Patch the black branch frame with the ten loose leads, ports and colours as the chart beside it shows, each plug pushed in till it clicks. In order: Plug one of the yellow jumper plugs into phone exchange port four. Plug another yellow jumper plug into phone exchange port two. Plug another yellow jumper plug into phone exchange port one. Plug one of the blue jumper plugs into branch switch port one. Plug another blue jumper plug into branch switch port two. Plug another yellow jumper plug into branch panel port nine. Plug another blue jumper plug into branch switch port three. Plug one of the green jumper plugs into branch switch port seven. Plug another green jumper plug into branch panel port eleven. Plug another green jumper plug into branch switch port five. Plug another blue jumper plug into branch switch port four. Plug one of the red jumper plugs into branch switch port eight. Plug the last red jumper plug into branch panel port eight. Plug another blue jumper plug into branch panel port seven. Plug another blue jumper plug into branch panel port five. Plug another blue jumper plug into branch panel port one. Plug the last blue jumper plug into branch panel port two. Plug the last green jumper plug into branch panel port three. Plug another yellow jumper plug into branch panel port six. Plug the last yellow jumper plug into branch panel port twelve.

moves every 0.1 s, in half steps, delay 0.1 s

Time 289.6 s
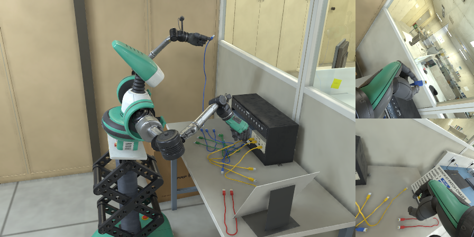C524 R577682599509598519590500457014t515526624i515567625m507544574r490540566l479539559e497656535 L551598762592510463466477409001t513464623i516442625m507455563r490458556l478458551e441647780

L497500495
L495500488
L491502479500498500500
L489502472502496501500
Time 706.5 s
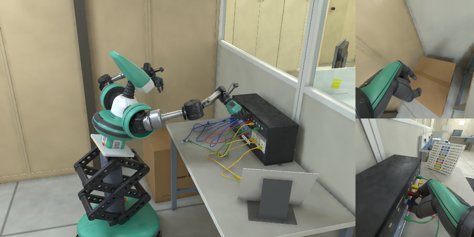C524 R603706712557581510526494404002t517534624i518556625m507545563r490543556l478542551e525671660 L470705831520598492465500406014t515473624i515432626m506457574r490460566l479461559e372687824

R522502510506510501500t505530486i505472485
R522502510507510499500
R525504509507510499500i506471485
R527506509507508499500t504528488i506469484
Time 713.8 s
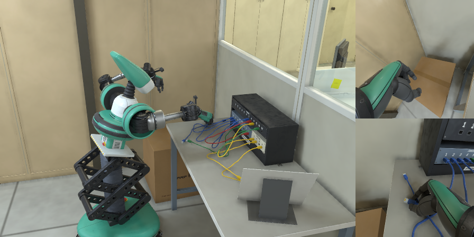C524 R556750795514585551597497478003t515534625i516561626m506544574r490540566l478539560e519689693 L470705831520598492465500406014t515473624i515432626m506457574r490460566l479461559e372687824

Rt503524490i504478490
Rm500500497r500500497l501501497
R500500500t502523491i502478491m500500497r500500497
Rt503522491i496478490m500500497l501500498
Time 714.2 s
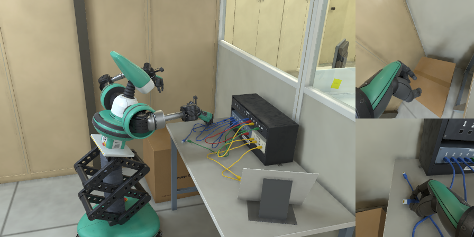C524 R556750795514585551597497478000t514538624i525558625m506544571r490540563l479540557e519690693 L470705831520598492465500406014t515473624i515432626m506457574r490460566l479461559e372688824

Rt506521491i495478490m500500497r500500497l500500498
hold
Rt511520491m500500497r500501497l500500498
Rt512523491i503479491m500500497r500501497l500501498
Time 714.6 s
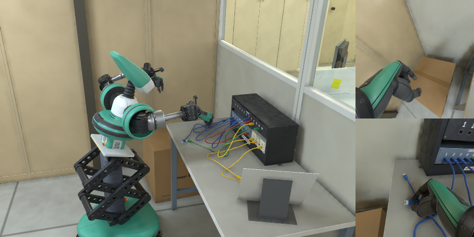C524 R556750795514585551597497478000t511537624i516559625m506544567r490540560l479540555e519690693 L470705831520598492465500406014t515473624i515432626m506457574r490460566l479461559e372687824

hold
Rt506524490i504480491m500501497r500501498l500501498
hold
Rt502523491i504479491r500501499l500501498
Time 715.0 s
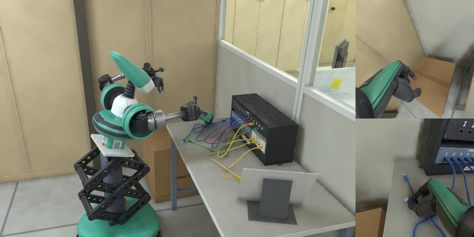C524 R556750795514585551598497478000t519537624i516560625m506544564r490541557l478541552e519690693 L470705831520598492465500406014t515473624i515432626m506457574r490460566l479461559e372688824

R500496500
R500488500
R500476500t501522490i502478490r500501499
R502458497500502500500
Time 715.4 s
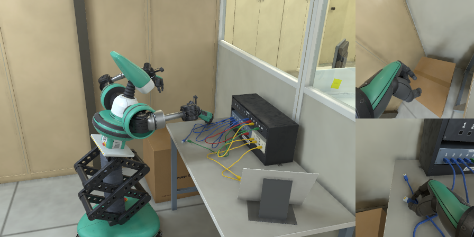C524 R556749795514585551598497478000t519537624i518560625m506545563r490542556l478542551e519689693 L470705831520598492465500406014t515473624i515432626m506457574r490460566l479461559e372688824

R505438491500506500500
R510416483499512497500
R515402474499518497500
R525398459499526497500t500522491i504478491
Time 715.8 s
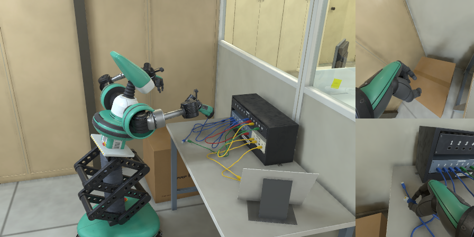C524 R557735793518585550596496472000t519537624i516560625m506545563r490543555l478542550e520684691 L470705831520598492465500406014t515473624i515432626m506457574r490460566l479461559e372688824

R532404444498530495500
R540416426498534495500
R548430412498536496500
R552446401498538496500
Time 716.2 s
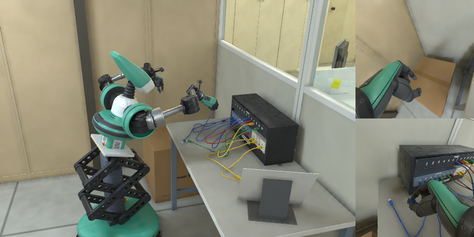C524 R565716780531584544588493452000t516537624i519560625m506545563r490543555l478542550e520674686 L470705831520598492465500406014t515473624i515432626m506457574r490460566l479461559e372688824

R554454393496540495500
R552458387496542495500t504521492i501477490
R548456387496542495500
R543456384494542494500
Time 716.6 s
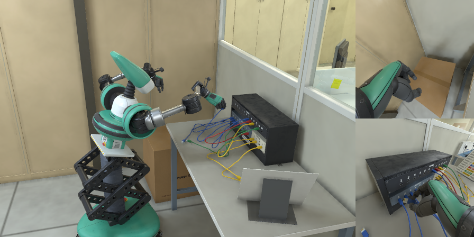C524 R576707757544584532571489430000t516537624i517560625m506545563r490543555l478542550e522669677 L470705831520598492465500406014t515473624i515432626m506457574r490460566l479461559e372688824

R539458387494540494500t505522491
R536468396495538497500e498482467
R536482412495532497500
R536500437497524498500
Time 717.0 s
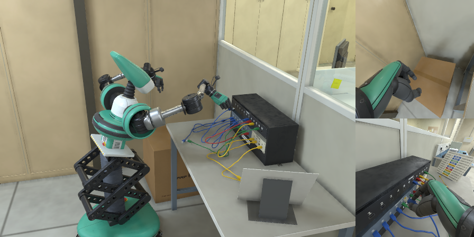C524 R584699735553583516549485414001t518536624i516559625m506545563r490543555l478542550e522666668 L470705831520598492465500406014t515473624i515432626m506457574r490460566l479461559e372687824

R535520462497516498500
R532532484t501523491i504478491
R527534497
R518526501
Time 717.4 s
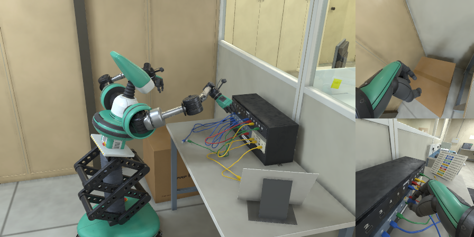C524 R591703728555583509541483410000t518537624i516559625m506545563r490543555l478542550e523667667 L470705831520598492465500406014t515473624i515432626m506457574r490460566l479461559e372687824

R511516501
hold
hold
hold
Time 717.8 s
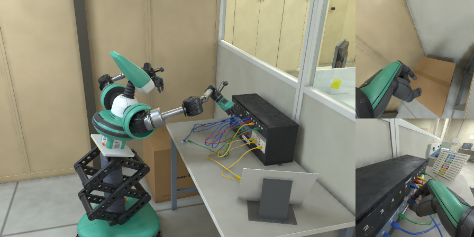C524 R593706728555583509541483410000t518537624i516560625m506545563r490543555l478542550e524669668 L470705831520598492465500406014t515473624i515432626m506457574r490460566l479461559e372687824

hold
Rt500522491i504477490
hold
hold
hold
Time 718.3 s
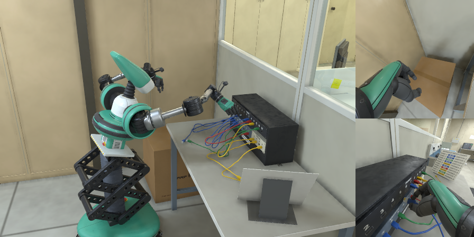C524 R593706728555583509541483410000t516537624i518560625m506545563r490543555l478542550e524669668 L470705831520598492465500406014t515473624i515432626m506457574r490460566l479461559e372687824

hold
Rt505521491
hold
hold
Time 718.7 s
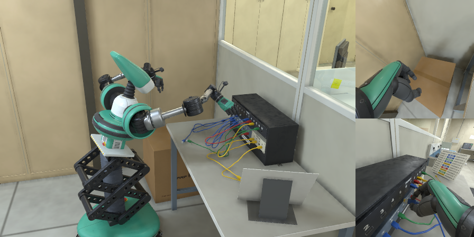C524 R593706728555583509541483410000t515537624i519560625m506545563r490543555l478542550e524669668 L470705831520598492465500406014t515473624i515432626m506457574r490460566l479461559e372687824

hold
hold
hold
Rt506521491
R502498501501506503500
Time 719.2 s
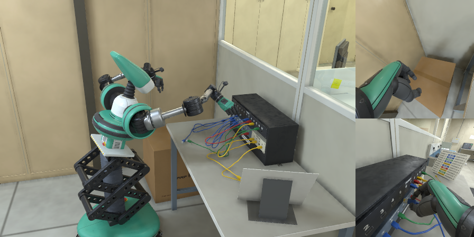C524 R593706728555583509541483410000t515537624i519560625m506545563r490543555l478542550e524669668 L470705831520598492465500406014t515473624i515432626m506457574r490460566l479461559e372687824

R507496504501514510500
R510496506503518515500
R513496505505520516500
R511496504503518511500
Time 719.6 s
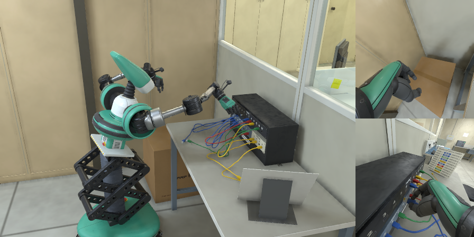C524 R595706729549587506533487407000t517537624i519560625m506545563r490543555l478542550e523670673 L470705831520598492465500406014t515473624i515432626m506457574r490460566l479461559e372687824

hold
hold
R499498497500500500500
hold
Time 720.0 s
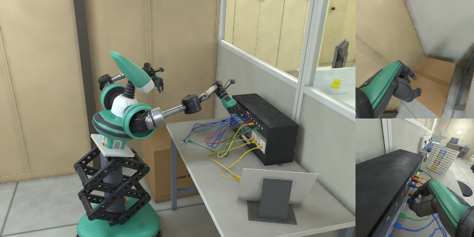C524 R596706729547588503528489405000t517537624i519560625m506545563r490543555l478542550e522671679 L470705831520598492465500406014t515473624i515432626m506457574r490460566l479461559e372687824

hold
hold
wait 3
R488500498
R478500494
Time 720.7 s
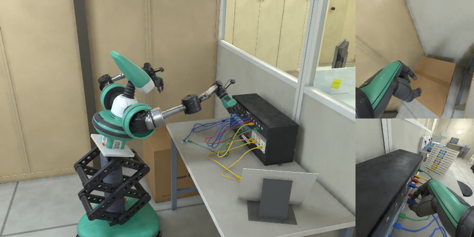C524 R596706729546589503528489405000t517537624i519560625m506545563r490543555l478542550e522671679 L470705831520598492465500406014t515473624i515432626m506457574r490460566l479461559e372687824

R482498495
hold
hold
Rt505521492i502476489
